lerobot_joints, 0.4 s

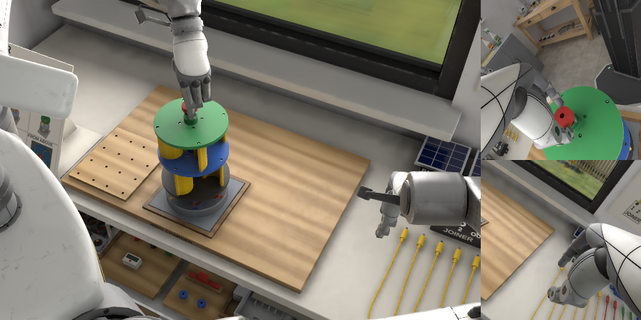R joints 95 59 -110 96 -78 22 -161, 631 -105 268, -10 15 -98, 83 56 0, 23, tips 14 24 134, 16 78 136, 7 46 80, -11 43 71. L joints 91 83 -113 96 -34 67 71, 502 326 309, 0 0 -100, 39 92 -1, 24, tips 14 -23 134, 17 -79 136, 7 -47 80, -11 -43 72. Torso joints 832. Camera 39 -471 1086, 42 56 -72, 80 -60 0
{"right_j1.pos": 95.2, "right_j2.pos": 58.8, "right_j3.pos": -109.7, "right_j4.pos": 95.6, "right_j5.pos": -78.0, "right_j6.pos": 21.6, "right_j7.pos": -160.6, "right_grip.pos": 22, "right_thumb_x.pos": 14.1, "right_thumb_y.pos": 23.6, "right_thumb_z.pos": 134.4, "right_index_x.pos": 16.2, "right_index_y.pos": 78.2, "right_index_z.pos": 135.6, "right_middle_x.pos": 7.1, "right_middle_y.pos": 46.4, "right_middle_z.pos": 79.9, "right_ring_x.pos": -10.7, "right_ring_y.pos": 43.3, "right_ring_z.pos": 71.2, "left_j1.pos": 91.2, "left_j2.pos": 83.4, "left_j3.pos": -113.0, "left_j4.pos": 96.3, "left_j5.pos": -33.8, "left_j6.pos": 66.7, "left_j7.pos": 71.0, "left_grip.pos": 23, "left_thumb_x.pos": 14.0, "left_thumb_y.pos": -22.8, "left_thumb_z.pos": 134.0, "left_index_x.pos": 16.8, "left_index_y.pos": -78.5, "left_index_z.pos": 135.7, "left_middle_x.pos": 6.6, "left_middle_y.pos": -46.7, "left_middle_z.pos": 80.1, "left_ring_x.pos": -11.1, "left_ring_y.pos": -43.1, "left_ring_z.pos": 71.5, "t1.pos": 832.4}

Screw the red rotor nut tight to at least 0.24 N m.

{"right_j1.pos": 95.3, "right_j2.pos": 58.8, "right_j3.pos": -109.7, "right_j4.pos": 95.6, "right_j5.pos": -78.0, "right_j6.pos": 21.6, "right_j7.pos": -160.6, "right_grip.pos": 22, "right_thumb_x.pos": 13.6, "right_thumb_y.pos": 22.9, "right_thumb_z.pos": 134.3, "right_index_x.pos": 16.2, "right_index_y.pos": 77.7, "right_index_z.pos": 135.6, "right_middle_x.pos": 7.0, "right_middle_y.pos": 46.5, "right_middle_z.pos": 80.1, "right_ring_x.pos": -10.7, "right_ring_y.pos": 43.5, "right_ring_z.pos": 71.1, "left_j1.pos": 91.2, "left_j2.pos": 83.5, "left_j3.pos": -113.0, "left_j4.pos": 96.6, "left_j5.pos": -33.9, "left_j6.pos": 66.5, "left_j7.pos": 71.0, "left_grip.pos": 22, "left_thumb_x.pos": 13.7, "left_thumb_y.pos": -22.2, "left_thumb_z.pos": 134.0, "left_index_x.pos": 16.0, "left_index_y.pos": -79.0, "left_index_z.pos": 135.7, "left_middle_x.pos": 6.5, "left_middle_y.pos": -46.8, "left_middle_z.pos": 80.3, "left_ring_x.pos": -11.1, "left_ring_y.pos": -43.1, "left_ring_z.pos": 71.6, "t1.pos": 832.4}
